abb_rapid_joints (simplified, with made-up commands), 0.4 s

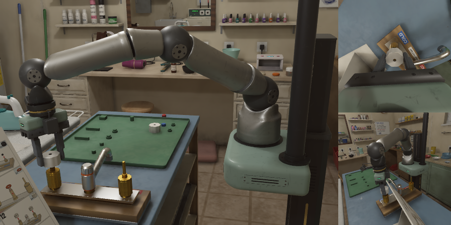R joints -47 55 -21 51 21 79 60, 568 428 135, -6 3 -100, -52 -86 0, 47. Torso joints 526. Base. Camera 48 1176 538, 24 -92 -32, -97 -24 -3
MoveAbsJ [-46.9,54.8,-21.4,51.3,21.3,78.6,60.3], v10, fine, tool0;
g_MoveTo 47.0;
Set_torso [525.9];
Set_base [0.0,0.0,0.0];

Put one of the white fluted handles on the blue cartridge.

MoveAbsJ [-47.0,55.1,-21.3,52.2,21.4,77.5,60.1], v30, fine, tool0;
g_MoveTo 37.2;
Set_base [0.0,0.1,0.0];
